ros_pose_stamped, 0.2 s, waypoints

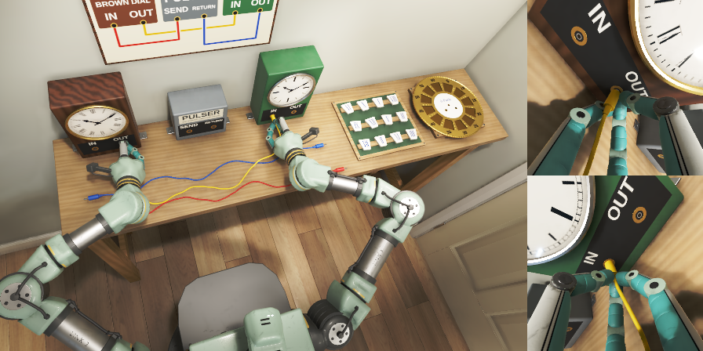R 643 -265 46, 94 1 -33, -33 0 -94, 0, tips 0 -10 142, 3 7 146, -5 5 146. L 659 191 45, 92 -5 -38, 38 -1 93, 4, tips 0 14 146, -5 -9 144, -4 5 144. Base. Camera 87 99 995, 37 -26 -89, -30 -94 14
right_pose: {position: {x: 0.6427, y: -0.2648, z: 0.0455}, orientation: {x: -0.578, y: 0.576, z: -0.406, w: 0.410}}
right_gripper: {position: 0.0002}
right_thumb: {thumb_x: 0.0000, thumb_y: -0.0101, thumb_z: 0.1420}
right_index: {index_x: 0.0030, index_y: 0.0067, index_z: 0.1457}
right_middle: {middle_x: -0.0050, middle_y: 0.0045, middle_z: 0.1456}
left_pose: {position: {x: 0.6592, y: 0.1909, z: 0.0447}, orientation: {x: 0.600, y: 0.574, z: 0.384, w: 0.405}}
left_gripper: {position: 0.0041}
left_thumb: {thumb_x: 0.0000, thumb_y: 0.0141, thumb_z: 0.1457}
left_index: {index_x: -0.0054, index_y: -0.0086, index_z: 0.1443}
left_middle: {middle_x: -0.0035, middle_y: 0.0046, middle_z: 0.1436}
base: {forward: 0.0000, left: 0.0000, turn_left: 0.000}

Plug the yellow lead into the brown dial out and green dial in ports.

right_pose: {position: {x: 0.6516, y: -0.2663, z: 0.0405}, orientation: {x: -0.581, y: 0.579, z: -0.404, w: 0.405}}
right_gripper: {position: 0.0084}
right_thumb: {thumb_x: 0.0000, thumb_y: 0.0009, thumb_z: 0.1372}
right_index: {index_x: -0.0153, index_y: -0.0092, index_z: 0.1298}
right_middle: {middle_x: 0.0152, middle_y: -0.0091, middle_z: 0.1295}
left_pose: {position: {x: 0.6606, y: 0.1917, z: 0.0441}, orientation: {x: 0.600, y: 0.574, z: 0.383, w: 0.403}}
left_gripper: {position: 0.0006}
left_thumb: {thumb_x: 0.0000, thumb_y: 0.0131, thumb_z: 0.1437}
left_index: {index_x: -0.0059, index_y: -0.0041, index_z: 0.1428}
left_middle: {middle_x: 0.0010, middle_y: 0.0006, middle_z: 0.1421}
base: {forward: -0.0001, left: -0.0001, turn_left: 0.000}
